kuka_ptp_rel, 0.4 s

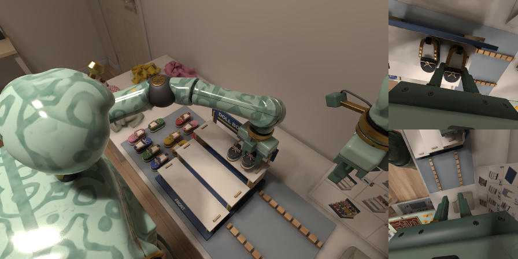R joints 149 46 -118 85 -104 126 -100, 504 -311 410, 0 0 -100, 100 0 0, 23. L joints 109 -14 -95 52 135 -108 99, 529 -110 212, 0 0 -100, -1 -100 0, 39. Torso joints 263. Base. Camera 145 -281 799, 42 50 -76, 75 -66 -2

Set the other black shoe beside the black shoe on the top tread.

L: PTP_REL {A1 -2.00, A2 0.14, A3 -0.71, A4 0.50, A5 -2.39, A6 2.02, A7 -0.65}
L: GRIP(33.5)
